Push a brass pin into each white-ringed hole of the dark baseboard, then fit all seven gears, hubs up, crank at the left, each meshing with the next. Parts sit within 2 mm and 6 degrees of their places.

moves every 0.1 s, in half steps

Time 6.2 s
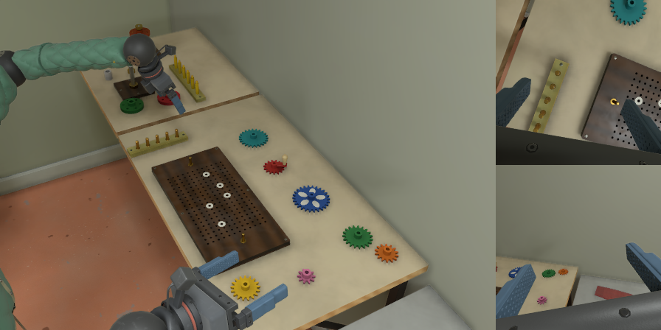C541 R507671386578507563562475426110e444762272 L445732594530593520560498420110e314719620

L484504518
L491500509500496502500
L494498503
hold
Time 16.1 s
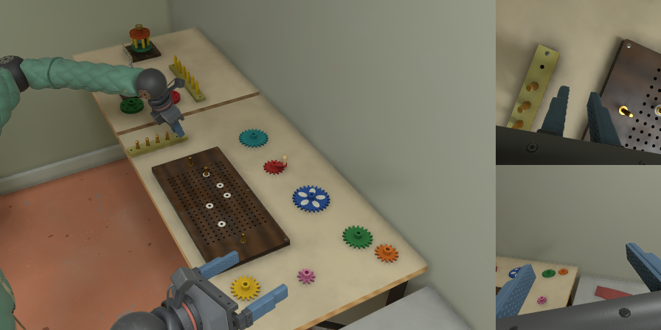C541 R507671386578507563562475426110e444762272 L448758591526594521562500422024e317724620

L437518575500486500500
L451518559500490500500
L467516539
L486508517502498500500
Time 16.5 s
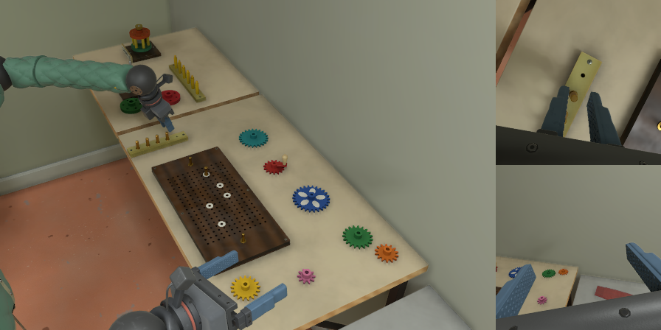C541 R507671386578507563562475426110e444762272 L439762602525594522566500425024e304723619

hold
hold
hold
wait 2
L498496498
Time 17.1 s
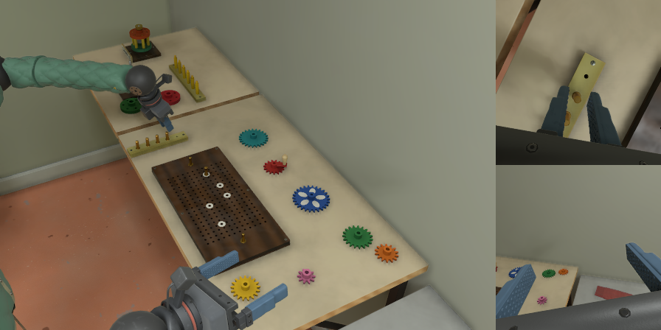C541 R507671386578507563562475426110e444762273 L439762602525594523567500426024e303723619

L498496496
hold
hold
hold
L500512498
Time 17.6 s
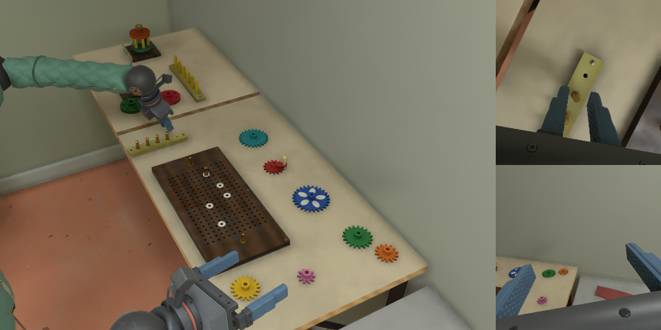C541 R507671386578507563562475426110e444762273 L439762602525594523567500426024e303723619

L500526496
L500534498
L498532498
L498526498
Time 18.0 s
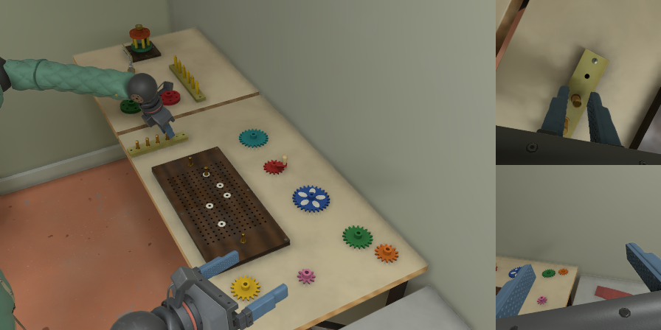C541 R507671386578507563562475426110e444762273 L439769602525594523567500426024e303724619

L498520498
L498510498
hold
hold
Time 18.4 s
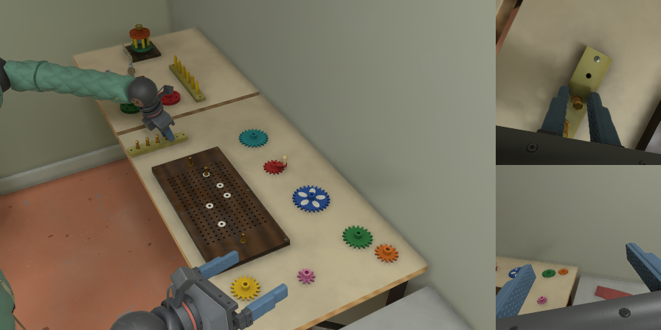C541 R507671386578507563562475426110e444762273 L439772602525594523567500426024e302724619

L500496500500500500476
hold
L498496498
hold
hold
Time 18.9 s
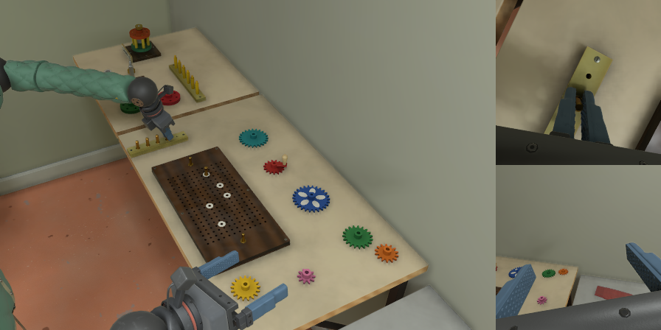C541 R507671386578507563562475426110e444762273 L439772602525594523567500426008e303724619

hold
L498480498
L500462498
L500434496500502500500
L505416491500506500500e524488505
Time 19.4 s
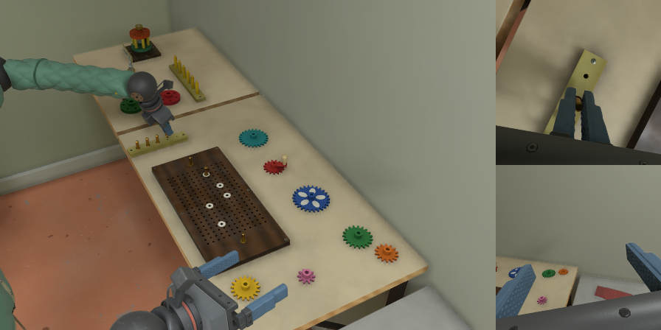C541 R507671386578507563562475426110e444762273 L439765602525594523567500425008e303724619

L521414470500510500500e544490507
L540430448500512500500e572498508
L556462428500514500500e590502508
L566486417500514500500e596508505
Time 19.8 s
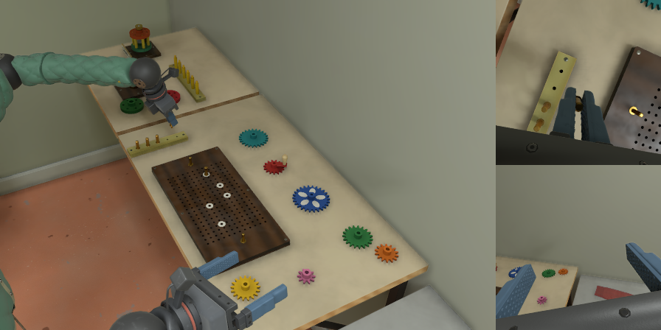C541 R507671386578507563562475426110e444762273 L447751593527594520560500420008e314722620

L568502411500514500500e602512501
L566506413500512500500e605510498
L566506413500514500500e608510492
L566506413500514498500e604510490
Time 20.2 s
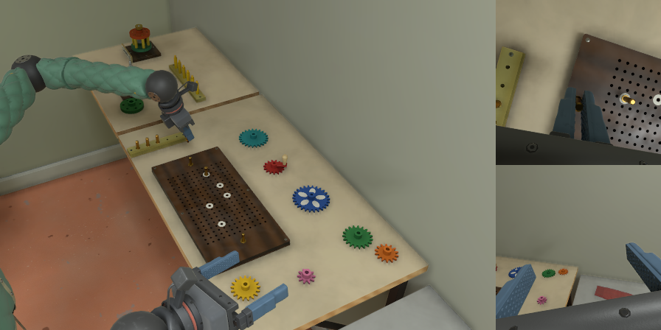C541 R507671386578507563562475426110e444762273 L461753575528594518553501415008e333724619

L568508411500514498500
L566506415500514500500
L568508415500514500500
L566516417500514500500
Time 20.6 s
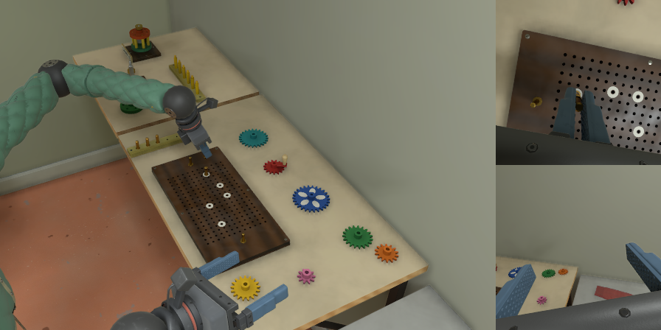C541 R507671386578507563562475426110e444762272 L475755557530594515544501410008e354726616

L552534431500510498500
L538548448498508498500
L519548472
L507536491
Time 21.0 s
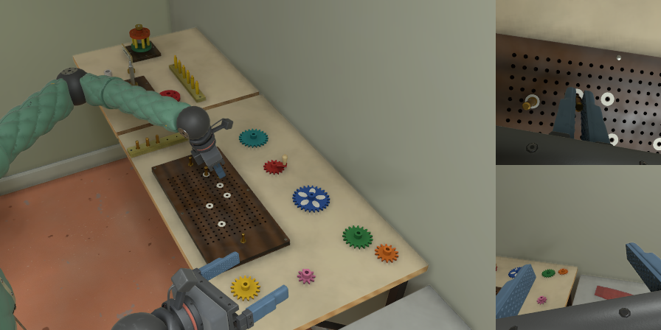C541 R507671386578507563562475426110e444762272 L484764546531594513538500408008e366730612

L498516500500500500500
hold
L498498502
L498498502
hold
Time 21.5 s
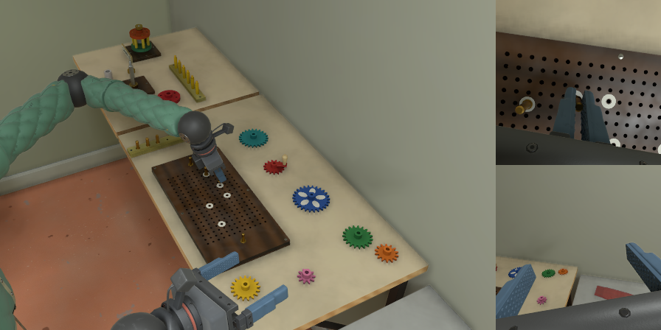C541 R507671386578507563562475426110e444762272 L484766546531594513538500408008e366731612

hold
hold
L496498504
hold
hold
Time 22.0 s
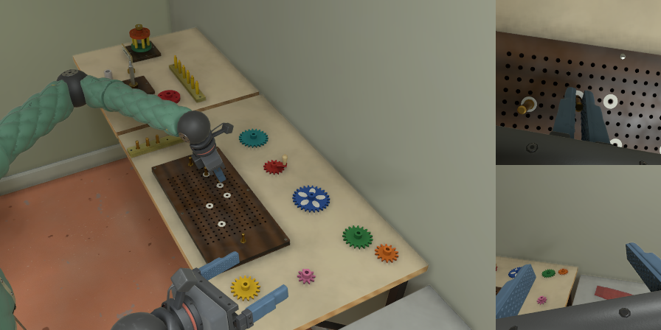C541 R507671386578507563562475426110e444762272 L484766546531594513538500408008e365731612

hold
L500504498e513498495
L502510498
L500514498
L498512500
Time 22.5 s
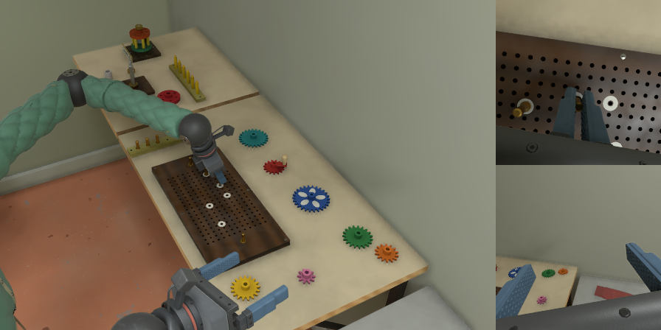C541 R507671386578507563562475426110e444762273 L485768546531594513538500408008e366731612

L496514502
L498518500
L498522500
L498524500
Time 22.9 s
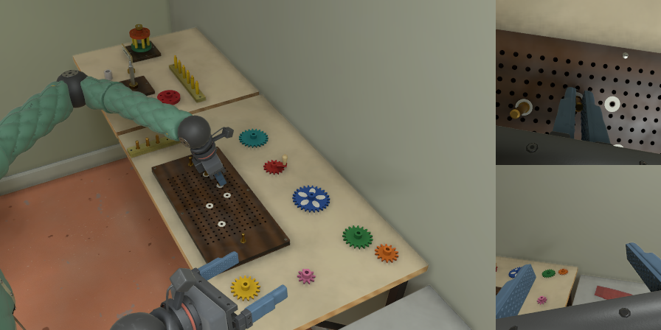C541 R507671386578507563562475426110e444762273 L484770546531594513538500408008e365732612

L498524502
hold
hold
hold
L498506500
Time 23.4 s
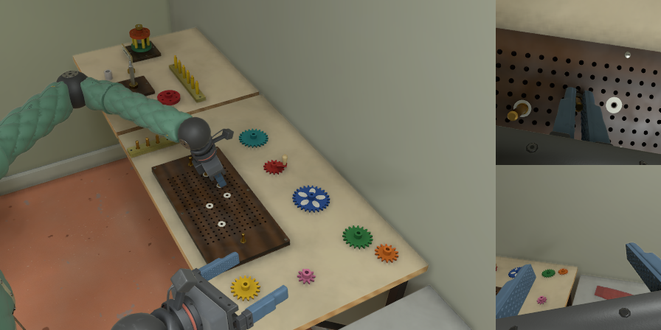C541 R507671386578507563562475426110e444762273 L484771546531594513538500408008e365733612

L498500500500500502515
L498498500
hold
hold
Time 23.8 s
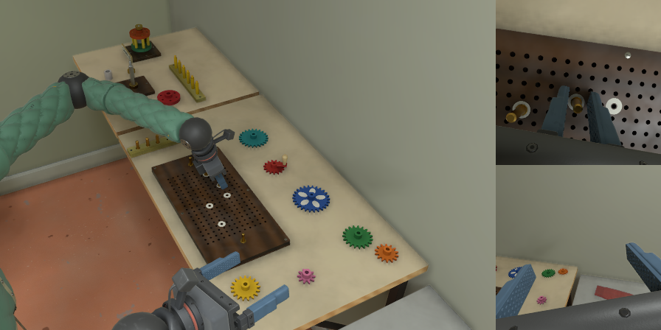C541 R508671386578507563562475426110e444762273 L485771546530594513538500408023e366733612

L496492500
L498474500
L498450502
L496420504
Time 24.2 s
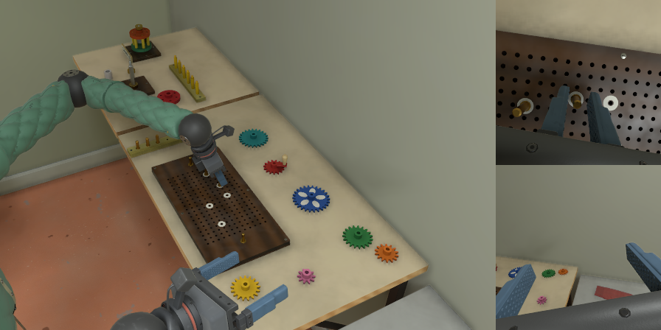C541 R507671386578507563562475426110e444762272 L484767546530594513538500408023e366731612

L489408509
L464432534500494500500e468472513
L437466563500488500500
L419496579500486500500
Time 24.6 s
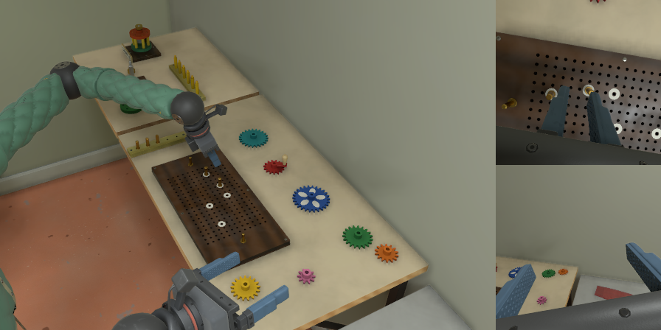C541 R507671386578507563562476426110e444762272 L478753553530594514542500409023e359725615

L414508581500484500500
L416512581500484500500
L419510579500482500500
L419512579500482500500
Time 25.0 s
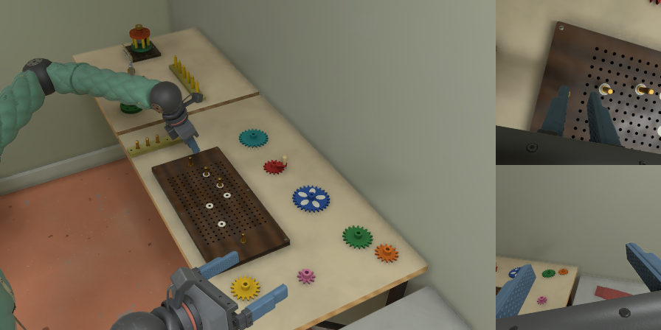C541 R507671386578507563562475426110e444762272 L461756569529594518552500415023e336725619

L419512577500484500500
L417510579500484500500
L417510579500482500500
L417510579500482502500
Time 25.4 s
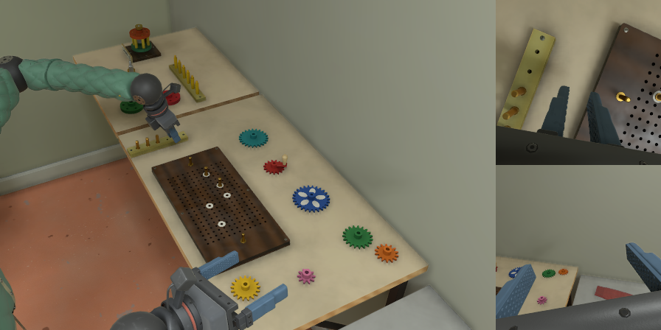C541 R507671386578507563562475426110e444762272 L445758585526594521562500421023e314724620

L423512574500486502500
L439514556500490500500
L460512536
L480506516
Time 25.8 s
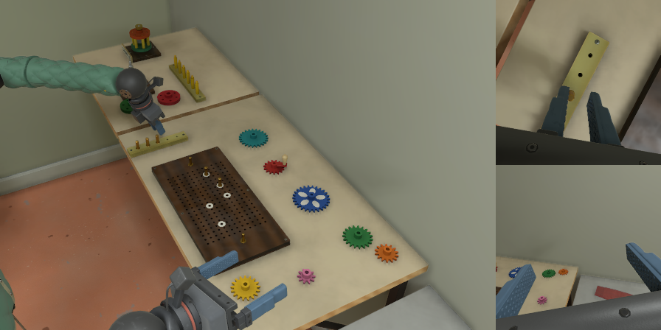C541 R507671386578507563562475426110e444762272 L432761597525594522568500426023e297722618

hold
L498498500
hold
L498498498
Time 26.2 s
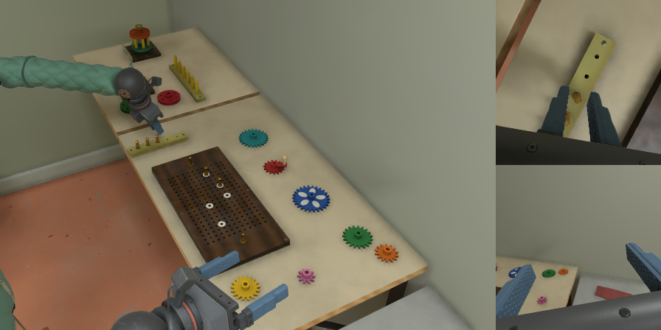C541 R507671386578507563562475426110e444762273 L431762599524594522568500426023e296722617

L500510496
L500524496
L500534498
L498532498
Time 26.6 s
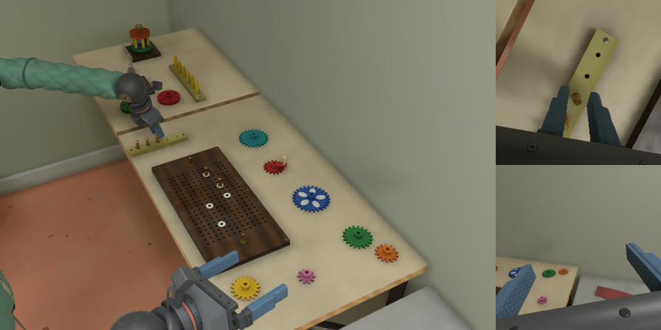C541 R507671386578507563562475426110e444762273 L432767598524594522568500426023e296722617

L498526498
L498518498
L498510498
hold
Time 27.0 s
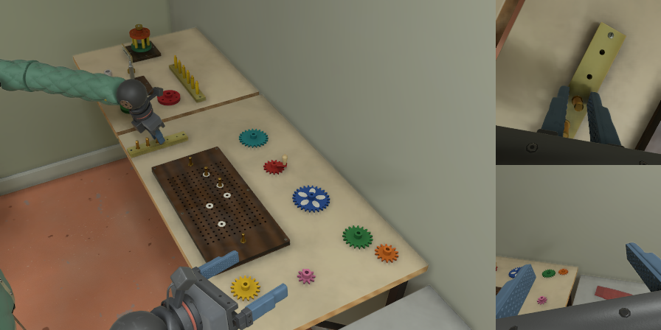C541 R507671386578507563562475426110e444762273 L432772598524594522568500426023e296723617

hold
L498496500500500500476
hold
hold
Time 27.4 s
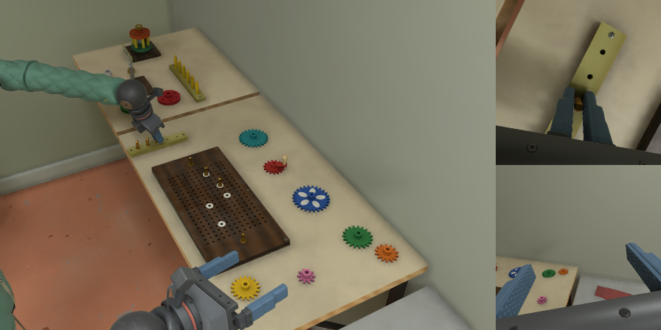C541 R507671386578507563562475426110e444762273 L432772598524594522568500426009e296723617

hold
hold
hold
L500478498
L502458496
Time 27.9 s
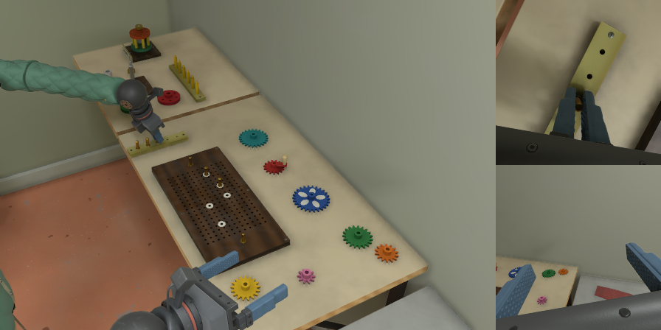C541 R507671386578507563562475426110e444762273 L432770598524594522568500426009e296723617

L514436481502504500500
L533426461500508500500e559500511
L555440438500512500500e589504514
L571468421500514500500e607506512
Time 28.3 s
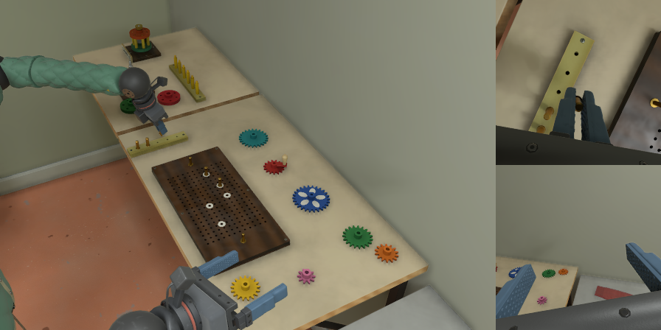C541 R507671386578507563562475426110e444762272 L438758591526594521564500423009e305722619

L578488414500516500500
L580490410500516500500
L576492414500516500500
L576492412500516498500
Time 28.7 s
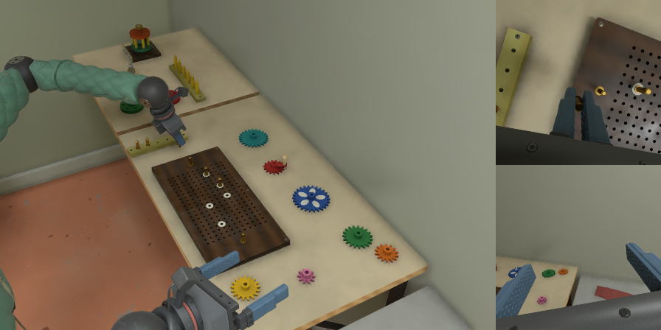C541 R507671386578507563562475426110e444762272 L454756574527595518555500416009e328725620

L576492414500516498500e618508487
L578494412500516500500e621504483
L580492412500516500500
L579494410500516500500
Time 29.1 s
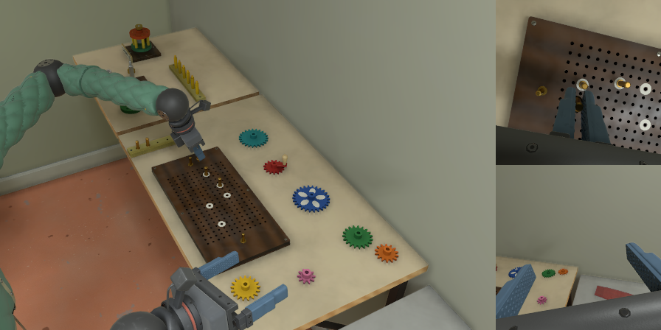C541 R507671386578507563562475426110e444762272 L471756556529595515545501411009e351726617

L578494414500516498500
L576504416500516498500
L562526430500514498500
L546548447500510498500e563522473
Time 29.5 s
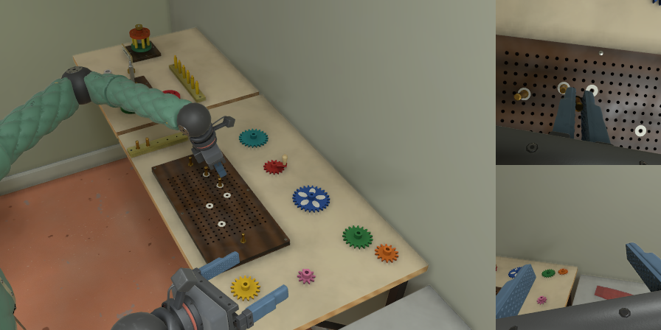C541 R507671386578507563562475426110e444762272 L486758539531594512535501406009e372728610

L523550472
L507538491498502500500
L498520502
hold
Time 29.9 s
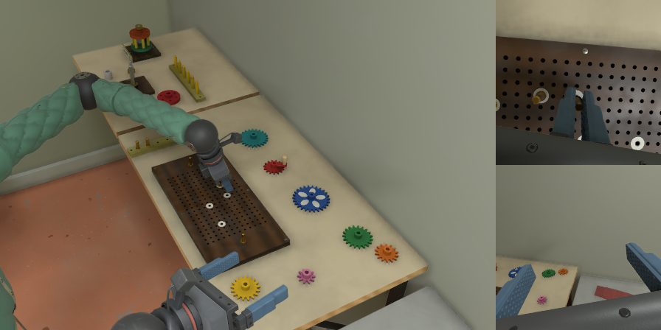C541 R507671386578507563562475426110e444762272 L490766536531594511533500406009e375731608

hold
hold
L498504500
L498512500
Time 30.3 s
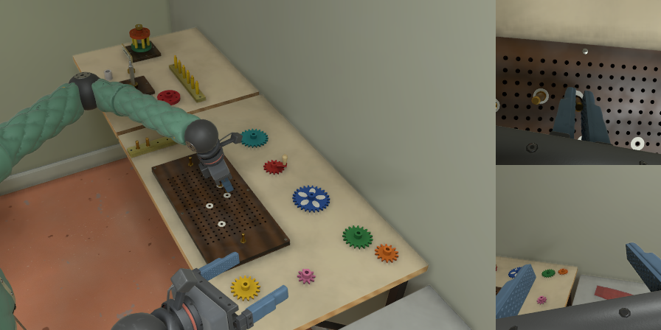C541 R507671386578507563562475426110e444762272 L490766536531594511533500406009e375731608

L498516500
L498514500
L498514500
L498516502
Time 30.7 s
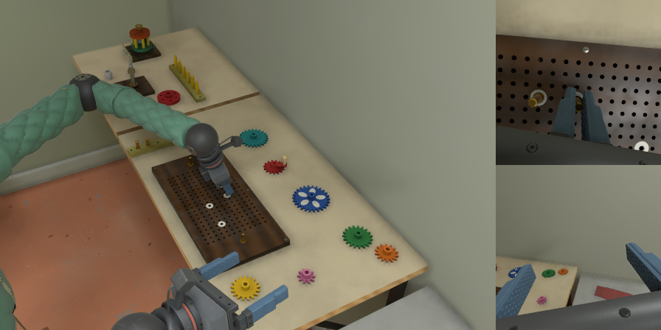C541 R507671386578507563562475426110e444762272 L490769535531594511533500406009e375733608

L498522502
L498524502
hold
hold
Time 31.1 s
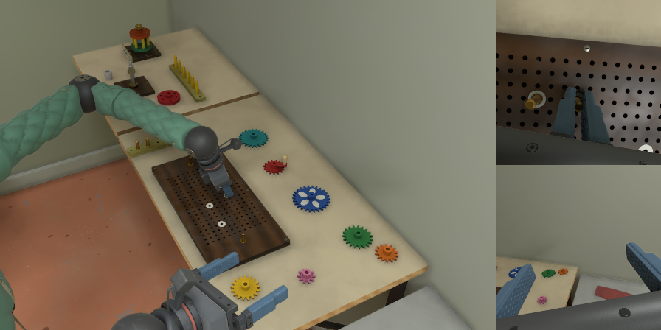C541 R507671386578507563562475426110e444762272 L490771535532594511533500406009e375734608

hold
L498516502
hold
L498508502
L498500502500500502515
hold
L498498502
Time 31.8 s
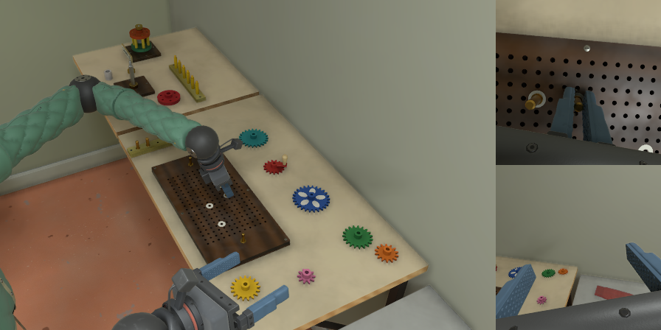C541 R508671386578507563562475426110e444762272 L490771536531595511533500406022e375734608

hold
L498492500
L498472500
L498448500
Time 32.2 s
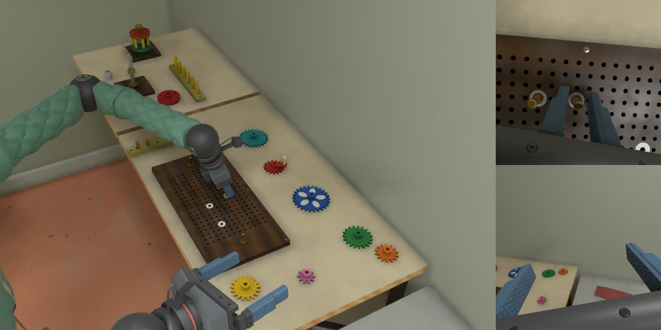C541 R507671386578507563562475426110e444762272 L490768536531594511533500406024e376733608

L496418502e512466497
L487406509500498500500e506460501
L460426534500494500500e472470513
L431466561500490500500e433490527
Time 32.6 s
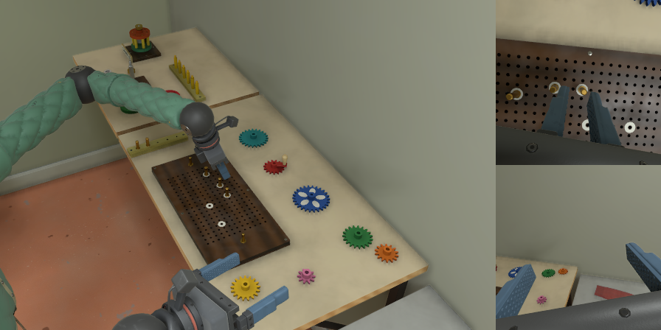C541 R508671386578507563562476426110e445762273 L485753540530594512536501407024e374726609

L412492581500486500500e399498537
L408506580498484500500
L409510578500482500500
L413514577500482502500
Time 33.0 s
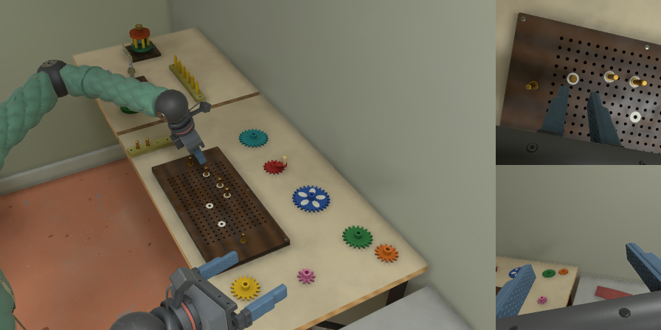C541 R507671386578507563562475426110e444762272 L467755556529594515546500411024e351725617

L415510575500482502500
L413510577500482502500
L409510578500482500500
L413508575500484500500
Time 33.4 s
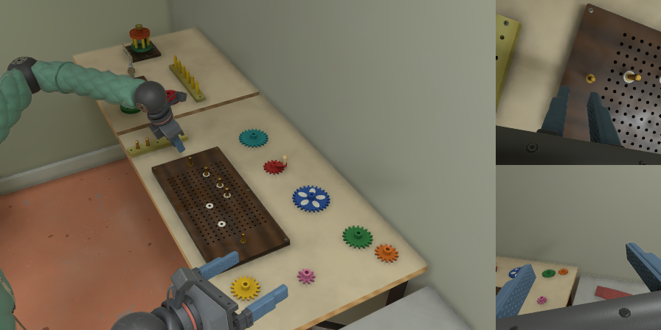C541 R507671386578507563562475426110e444762272 L449757572527594518557500418024e327725620

L411510575500482500500
L411510577500482502500
L411510577500484502500
L420510569500486500500
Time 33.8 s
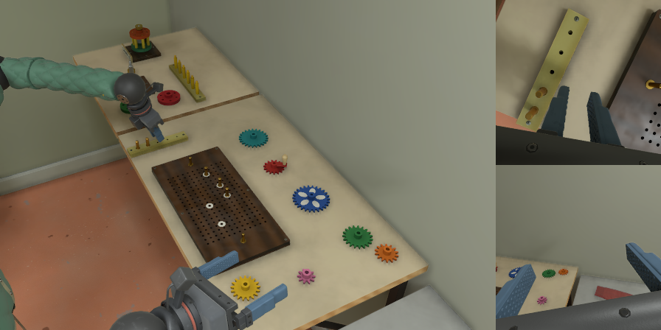C541 R507671386578507563562475426110e444762272 L432760587524595521566500425024e303722619

L437512555500490500500
L455512539
L478508518
L491502505
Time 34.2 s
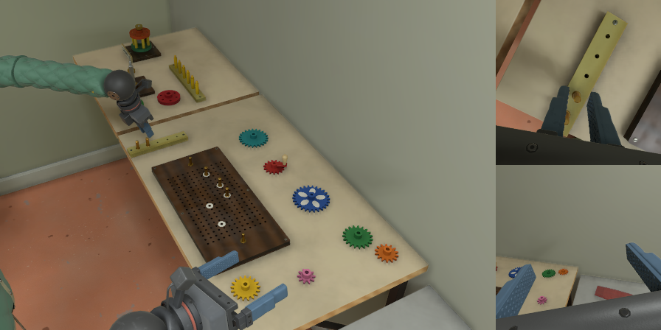C541 R507671386578507563562475426110e444762272 L424762594523595522569500427024e290720616

hold
hold
hold
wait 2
L500496496
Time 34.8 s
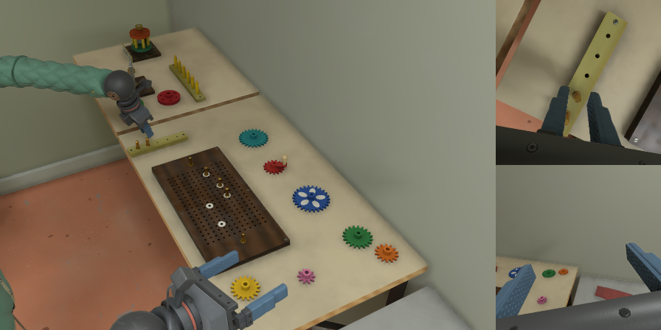C541 R507671386578507563562475426110e444762273 L424762594523595522569500427024e290720616

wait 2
L498496498
hold
L498504498
L498518498
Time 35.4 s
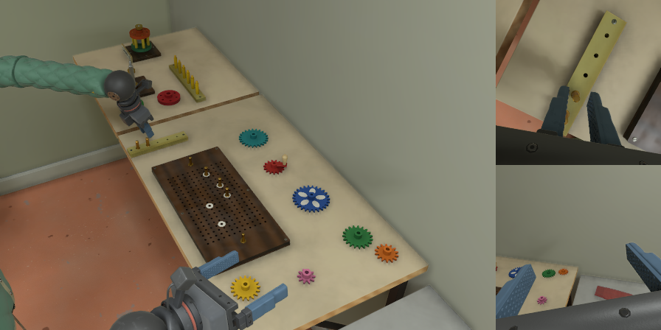C541 R507671386578507563562475426110e444762272 L424762594523595522569500427024e290720616

L500530498
L500534498
L498530498
L498524498
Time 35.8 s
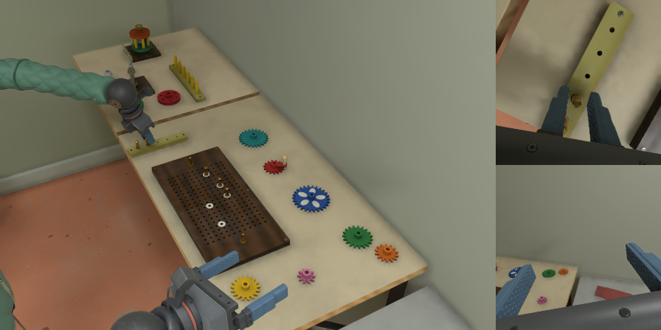C541 R507671386578507563562475426110e444762272 L424769594523595522569500427024e290721616

L498514498
L498506498
hold
hold
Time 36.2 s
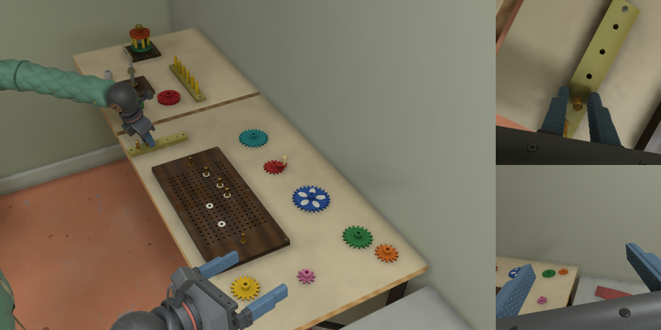C541 R507671386578507563562475426110e444762272 L424772594523595522569500427024e290721616

L498496498500500500476
hold
hold
hold
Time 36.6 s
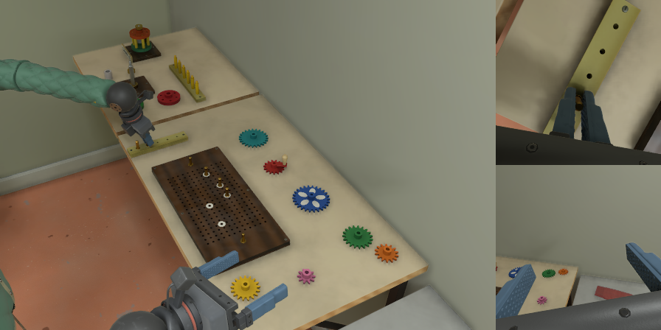C541 R507671386578507563562475426110e444762272 L424772594523595522569500427009e290721616

hold
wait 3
L498480498
L498460498
L500432496502502500500
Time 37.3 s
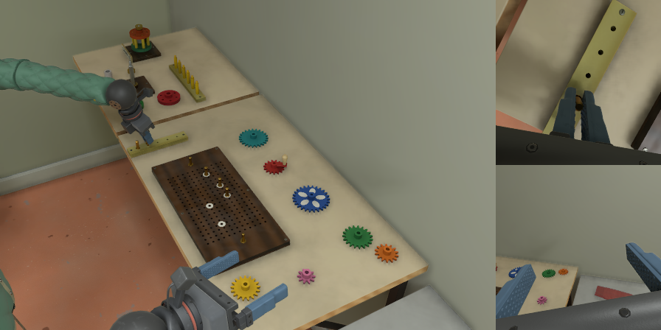C541 R507671386578507563562475426110e444762272 L424768594523595522569500427008e290720616

L507412489502506500500
L524412466500510500500
L543432442500514500500
Re504504502 L559466422500516500500e599508517
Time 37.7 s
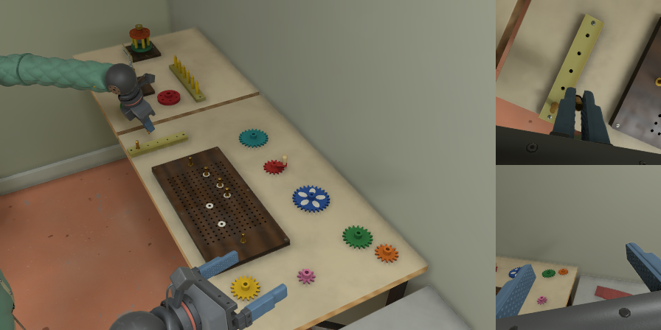C541 R507671386578507563562475426110e444762272 L429753588525595521564500423008e298721618

L566494411500516500500
L571506405500516498500
L569508405500518500500
L567510409500518500500
